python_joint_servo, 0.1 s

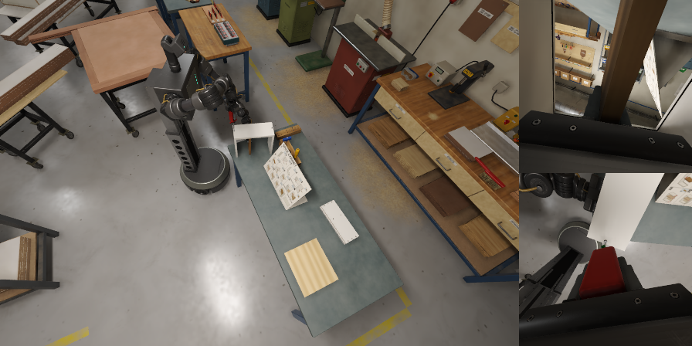R joints 128 18 -111 124 -63 25 -33, 417 -120 431, -1 0 -100, 74 -67 0, 42. L joints 37 13 -76 63 -4 31 36, 528 -99 137, 23 -97 0, 97 23 0, 16. Torso joints 871. Base. Camera 672 -1170 1575, -2 48 -88, 99 10 4
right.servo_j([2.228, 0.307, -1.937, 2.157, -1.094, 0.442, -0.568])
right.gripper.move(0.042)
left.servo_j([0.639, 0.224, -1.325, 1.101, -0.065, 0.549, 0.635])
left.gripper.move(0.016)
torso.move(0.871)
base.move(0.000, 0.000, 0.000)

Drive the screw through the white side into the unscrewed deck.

right.servo_j([2.218, 0.305, -1.941, 2.163, -1.093, 0.425, -0.536])
right.gripper.move(0.032)
left.servo_j([0.633, 0.231, -1.322, 1.119, -0.053, 0.537, 0.627])
left.gripper.move(0.000)
